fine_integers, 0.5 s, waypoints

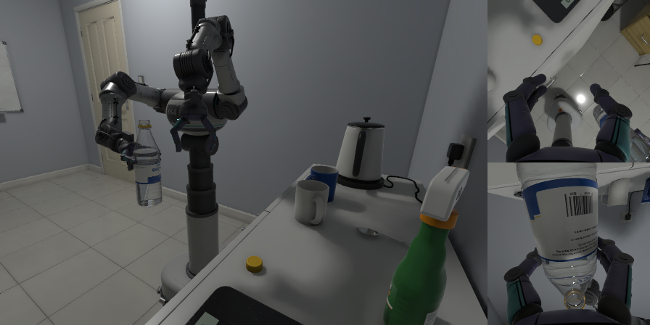R 381 166 153, 8 98 -18, -100 8 0, 53, tips 0 -33 96, 8 31 97, -8 31 97. L 391 336 206, 30 25 -92, 64 -77 0, 49, tips 0 30 96, 8 -30 97, -8 -30 97. Camera 719 645 307, -83 -49 -29, -51 86 2
38100,16597,15321,-12724,13802,10617,5284,0,-3336,9573,760,3074,9669,-760,3082,9669,39067,33617,20617,-27749,-10051,-5683,4949,0,3049,9570,760,-3038,9653,-760,-3021,9673

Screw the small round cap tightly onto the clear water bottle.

38097,16586,15397,-12729,13794,10609,3768,0,987,7607,760,-604,8374,-760,-595,8385,39524,42280,12292,-28076,-9886,-5233,4989,0,3112,9566,760,-3068,9653,-760,-3051,9672
